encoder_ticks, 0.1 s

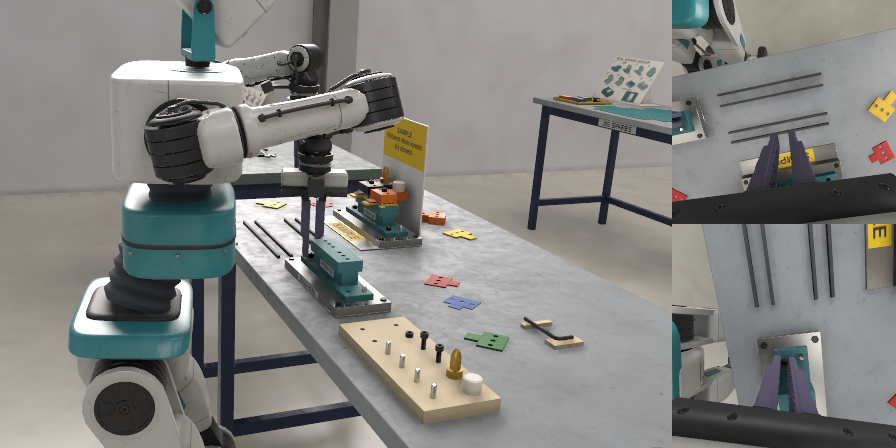R joints 103 -10 -103 97 -79 74 16, 297 118 48, 0 0 -100, 100 -4 0, 12. L joints 111 90 -93 129 -78 104 -130, 301 380 152, 0 0 -100, -17 98 0, 17. Torso joints 363. Base. Camera 88 -1388 546, 16 95 -28, 99 -15 5
3214,1933,874,3146,1150,2884,2229,12,3314,3076,992,3517,1157,3235,571,17,363,0,0,2048

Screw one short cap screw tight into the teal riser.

3236,1929,853,3149,1169,2857,2554,0,3312,3077,989,3518,1154,3231,571,17,365,0,0,2048
